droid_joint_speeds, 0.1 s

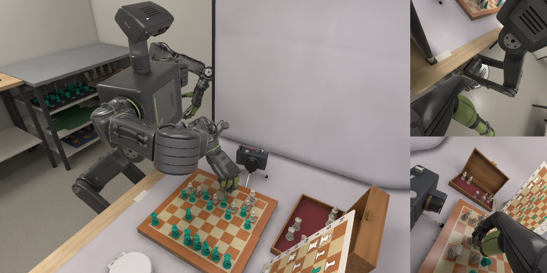R joints 104 29 -116 136 56 -93 133, 371 -114 832, 1 0 -100, 92 -38 1, 2, tips 15 38 124, 24 56 126, 6 54 125, -10 42 58, -21 41 52. L joints 85 137 -107 137 111 -98 -20, -15 347 856, -85 -20 -48, -49 63 60, 96, tips 15 12 123, 21 -106 124, 4 -106 125, -13 -107 122, -28 -104 102. Torso joints 319. Base. Camera 528 -740 1453, -30 78 -55, 94 35 -1

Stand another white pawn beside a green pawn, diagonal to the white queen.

[-0.08, 0.00, -0.06, -0.03, -0.11, 0.02, 0.02, 1.00, 0.000, 0.000, 0.000, 0.000, 0.000, 0.000, 0.000, 0.000, 0.000, 0.000, 0.000, 0.000, 0.000, 0.000, 0.000, 0.00, 0.00, 0.00, 0.00, 0.00, 0.00, 0.00, 0.00, 0.000, 0.000, 0.000, 0.000, 0.000, 0.000, 0.000, 0.000, 0.000, 0.000, 0.000, 0.000, 0.000, 0.000, 0.000, 0.000, 0.000, 0.000, 0.00]
